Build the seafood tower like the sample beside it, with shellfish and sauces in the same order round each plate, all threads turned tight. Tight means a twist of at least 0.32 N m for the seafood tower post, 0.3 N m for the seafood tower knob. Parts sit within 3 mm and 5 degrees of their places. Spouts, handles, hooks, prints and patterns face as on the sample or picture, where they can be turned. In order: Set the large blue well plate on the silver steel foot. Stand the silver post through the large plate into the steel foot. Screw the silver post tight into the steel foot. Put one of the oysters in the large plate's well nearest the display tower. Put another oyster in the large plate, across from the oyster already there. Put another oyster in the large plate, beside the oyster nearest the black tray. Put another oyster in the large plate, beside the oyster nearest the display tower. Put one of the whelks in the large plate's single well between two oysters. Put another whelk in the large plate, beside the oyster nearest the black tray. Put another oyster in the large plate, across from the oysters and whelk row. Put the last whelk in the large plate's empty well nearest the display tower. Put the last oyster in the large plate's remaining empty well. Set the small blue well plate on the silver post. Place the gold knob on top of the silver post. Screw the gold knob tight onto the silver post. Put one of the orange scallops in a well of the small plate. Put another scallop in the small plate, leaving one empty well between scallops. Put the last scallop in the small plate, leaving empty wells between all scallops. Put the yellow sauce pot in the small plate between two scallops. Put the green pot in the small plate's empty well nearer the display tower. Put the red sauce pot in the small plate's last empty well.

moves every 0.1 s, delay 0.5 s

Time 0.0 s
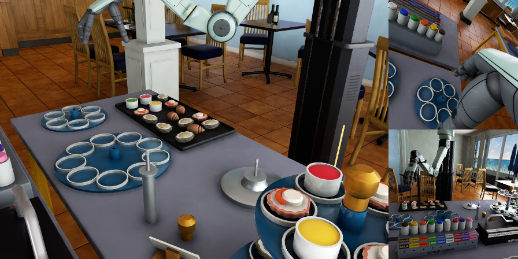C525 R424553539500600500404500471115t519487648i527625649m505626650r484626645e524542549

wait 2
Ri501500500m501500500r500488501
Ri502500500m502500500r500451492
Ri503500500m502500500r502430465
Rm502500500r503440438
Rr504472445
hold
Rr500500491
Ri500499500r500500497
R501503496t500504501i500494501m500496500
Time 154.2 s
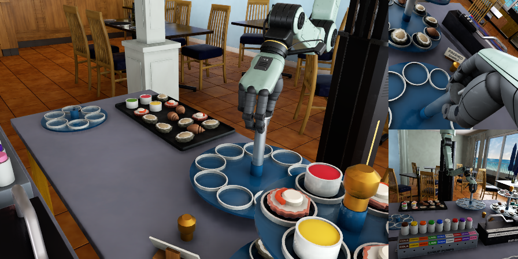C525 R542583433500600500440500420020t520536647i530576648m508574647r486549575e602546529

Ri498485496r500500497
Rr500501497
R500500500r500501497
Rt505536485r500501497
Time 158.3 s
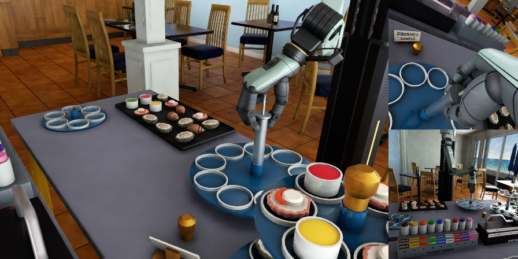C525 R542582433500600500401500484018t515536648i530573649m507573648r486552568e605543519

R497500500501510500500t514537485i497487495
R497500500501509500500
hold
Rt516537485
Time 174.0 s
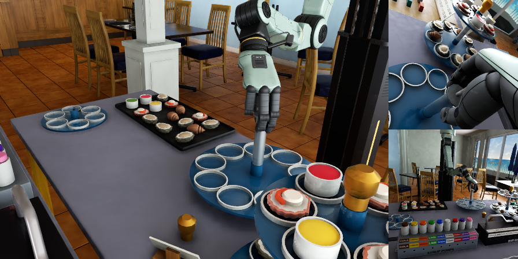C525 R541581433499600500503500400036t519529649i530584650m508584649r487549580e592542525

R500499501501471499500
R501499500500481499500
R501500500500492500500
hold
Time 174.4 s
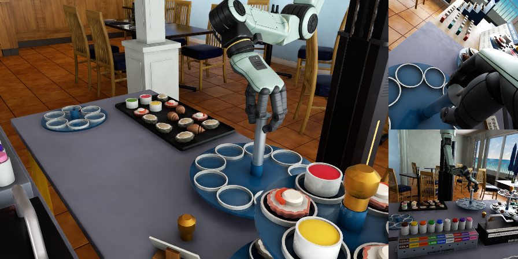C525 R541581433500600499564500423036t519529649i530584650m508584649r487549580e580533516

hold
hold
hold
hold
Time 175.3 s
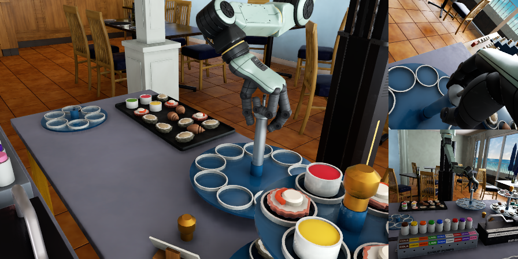C525 R542581433500600499588499453036t519529649i530584650m508584649r487549580e571522505

R501500500500502500500t500505500i500495500m500496500
R501500500500503500500i500495500
R500500500500504500500t500504500i500495500m500496500
R500500500500506500500t500504500i500495500m500496500
R500500500500509500500t500504500i500495500m500496500
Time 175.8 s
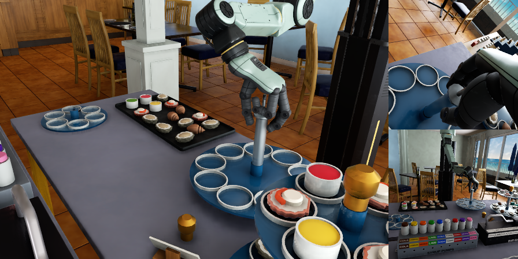C525 R541581433500600500588500453036t519529649i530584650m508584649r487549580e571522505

R500500500500515500500t500499500i500499500m500496501
R500500500500519500500m500496501
R500500500500521500500t501508498i499495498m500498499r500500499
R499500500500521500500t503523493i498487496m500491495r500500497
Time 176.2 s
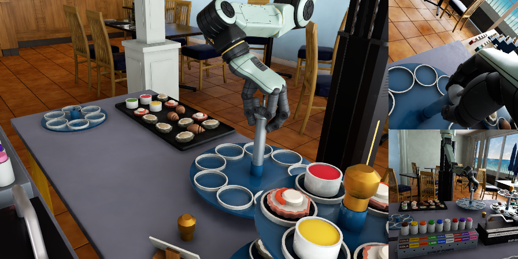C525 R542581433500600500586500449026t519534649i530578650m508579649r487549580e572523506

R499500500500521500500t504535487i498482494m499485492r500500496
R499500499500522501500t505527491i498486496m499488495
R499500499499522501500t507530490i497485495m499486494r500500497
R498499499499520501500t510533487i497484494m499484493r500500497
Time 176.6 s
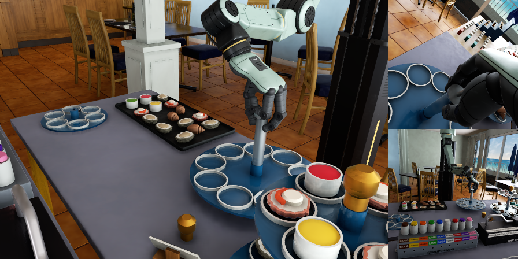C525 R542581433500600500573500432023t519534649i531576650m508576651r487549580e576529511

R498499498500512501500t513537485i496483493m499482491r500500497
R497499498500505501500t515537485r500501497
Rt516536485r500501497
Rt517536485r500501497
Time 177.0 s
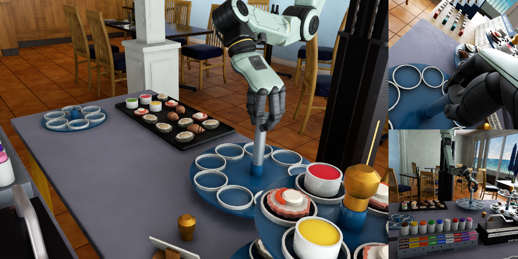C525 R542581434501600501547500412018t514537648i532573650m508575649r487549576e582536518

R500500500500500500500
Rt518536485i496482493r500501497
hold
Rt519536485r500501498
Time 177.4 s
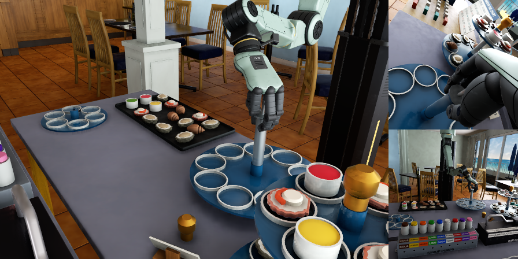C525 R542581434501600500530500404016t511538647i531572649m507575649r487549573e587539522

hold
R499500499t512521494i498490497m500490496
Rt501502500i500499500m500499500r500500501
Rt500499500i500501500m500501500
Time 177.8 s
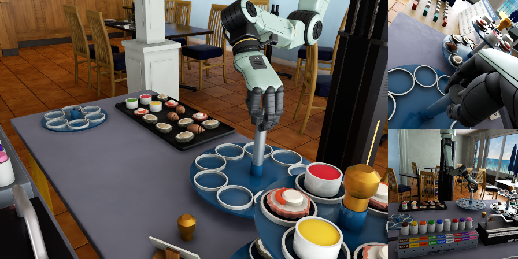C525 R542581434502600499530499405016t511538647i531572649m507576649r487550569e586539522

hold
Rt501500500i499501500
Rt501500500i499501500m500501500
Rt501497500i500505500m500504500
Rt505492500i500511500m500509500r500498505
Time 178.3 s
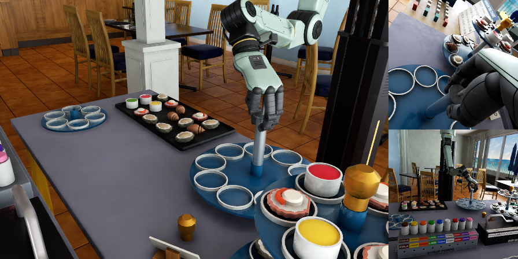C525 R542581434502600499530499405018t511538647i531573650m507577650r486551568e586539522

Rt507492501i500512500m500507500r500497507
Rt507495501i500506500m501503500r500498508
Rt504499501i500501500m501499500r500499506
Ri500498500r500500504
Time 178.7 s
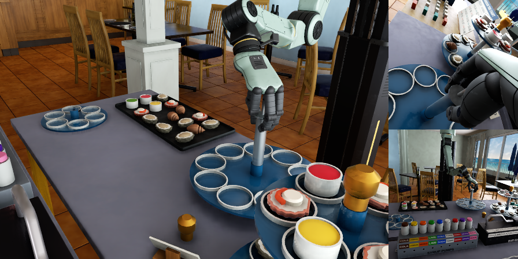C525 R542581434501600500529499404022t510535648i531574650m507578650r486551568e587539522

Rt501501500
hold
Rr500500501
hold
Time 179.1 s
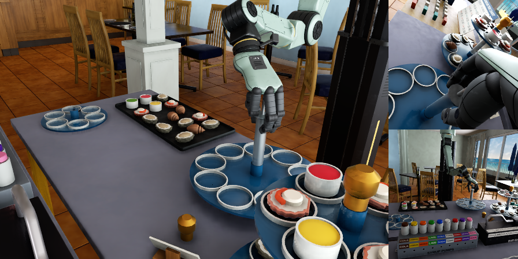C525 R542581433501600500529499404039t518528648i531586650m508585650r487548576e587539522

hold
hold
hold
R501500500
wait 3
R499499499501500501500t500503500i500497500m500497500
R498499498501500502500t500504500i500495500m500495500
Rt500504500
R500500500500501501500t500504500i500495500m500495500
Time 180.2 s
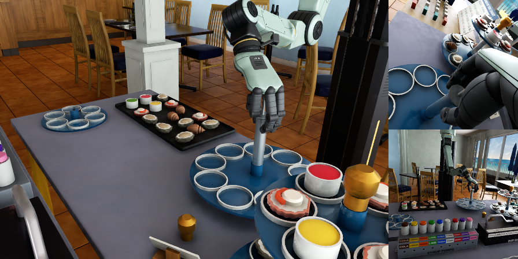C525 R542581433501600500529499404036t519529649i531584650m508584650r487548580e587539522

R500500500500502500500t500504500i500495500m500495500
R500500500500502500500t500499500i500495500m500495500
R500500500500503500500i500495500m500495500
R500500500500505500500i499500500m500495500
R500500500500507500500t501509499i499497499m500497499r500500499
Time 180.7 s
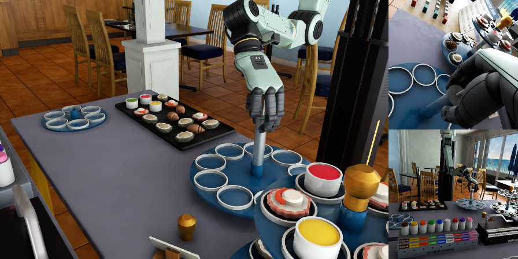C525 R542581433500600501529501404028t519532649i531580650m508580650r487548580e587539521

R500500501500508500500t503524493i498490496m499491495r500500497
R500500501500510500500t504529491i498487496m499489494r500500496
R500500500500511500500i498487496m499488494
R500500500500511501500i498486495m499487494r500500496
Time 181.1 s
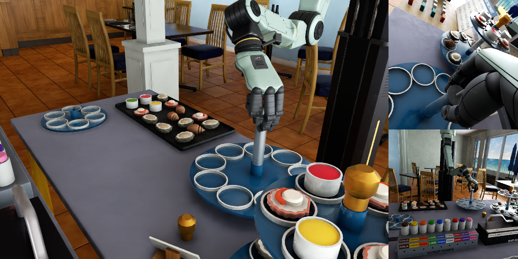C525 R542581433499600501526501403023t519532649i531575650m508575650r487548580e587539522

R500500499500512501500i498486495
R500499499500512500500t505530490i498485495m499485494r500500497
R499499500500511500500t507534487i497484494m499484492r500501497
R499499500500512501500t509537485i497483493m499482491r500501497
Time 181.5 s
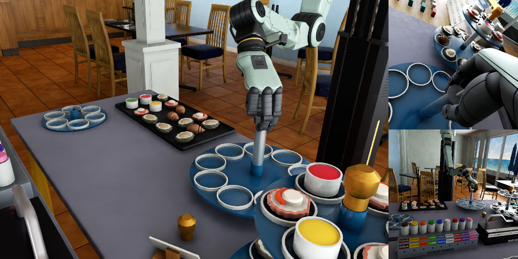C525 R542581433500600501513501401019t518535648i531574650m508573649r487548577e590541524

R499499499500511501500t510537485m499481491r500501497
R499499499500507501500t512537485r500501497
Rt513537485r500501498
hold
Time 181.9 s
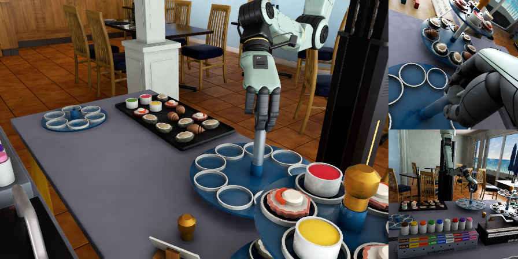C525 R542581433500600501496501400018t515535648i531572649m508573649r487548573e594543526

Rt514537486r500502499
R500500500500500500500
Rt515537485i496483494
hold
